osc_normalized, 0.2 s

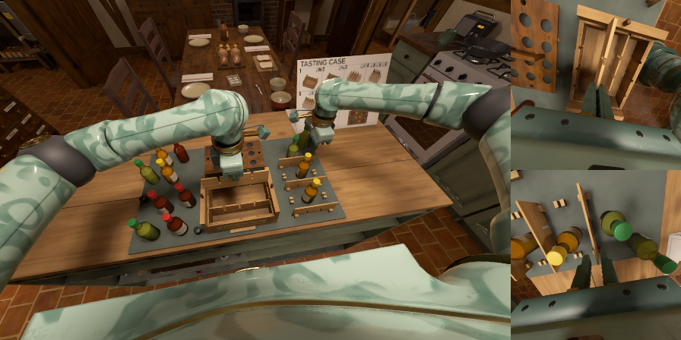R 494 -276 112, 1 0 -100, 100 1 1, 18. L 381 3 169, 0 0 -100, -100 -1 0, 3. Base. Camera 110 -12 573, 57 -9 -82, -16 -99 0

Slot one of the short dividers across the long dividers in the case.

[0.000, 0.000, 0.000, 0.000, 0.000, 0.000, 0.67, -0.001, 0.001, -0.090, 0.000, 0.000, 0.000, 1.00, 0.000, 0.000, 0.000]
